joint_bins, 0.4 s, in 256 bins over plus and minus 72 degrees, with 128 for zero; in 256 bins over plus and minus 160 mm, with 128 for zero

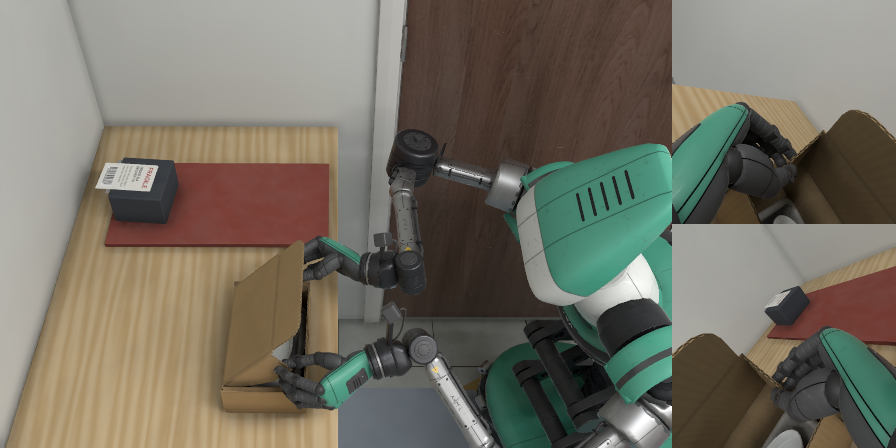R joints 129 37 -88 111 20 -107 170, 729 -150 938, 97 10 -24, 10 -99 0, 1, tips 14 37 124, 21 54 125, 3 52 126, -12 58 121, -26 54 108. L joints 92 21 -44 103 1 -76 129, 781 45 943, 78 -59 -22, -61 -80 -1, 2, tips 13 -36 124, 21 -54 126, 5 -52 124, -12 -58 121, -28 -51 109. Torso joints 23. Base. Camera 884 689 2024, -19 -64 -75, -96 28 0

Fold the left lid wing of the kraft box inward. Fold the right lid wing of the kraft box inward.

126 130 129 129 127 128 128 0 128 129 128 128 129 129 128 128 128 128 128 128 128 128 128 127 129 128 128 128 129 128 0 129 128 128 128 129 127 128 130 127 128 128 128 128 128 128 129 128 128 128
